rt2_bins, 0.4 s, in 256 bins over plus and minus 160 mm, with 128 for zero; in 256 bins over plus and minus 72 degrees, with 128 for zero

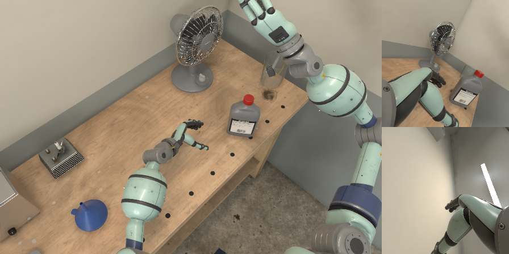R 559 -422 659, 87 -35 34, 7 78 62, 96, tips 15 -12 123, 23 105 124, 6 106 125, -10 40 66. L 565 -297 166, -48 -71 -52, -82 57 0, 86, tips 15 3 124, 21 -97 125, 4 -98 125, -12 -98 122. Camera 208 134 1043, 39 -40 -83, -70 -71 1

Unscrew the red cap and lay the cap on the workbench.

0 166 97 61 177 161 135 51 128 137 129 129 120 129 128 117 128 128 128 128 128 128 128 128 128 128 28 128 128 128 128 128 128 128 128 128 128 128 128
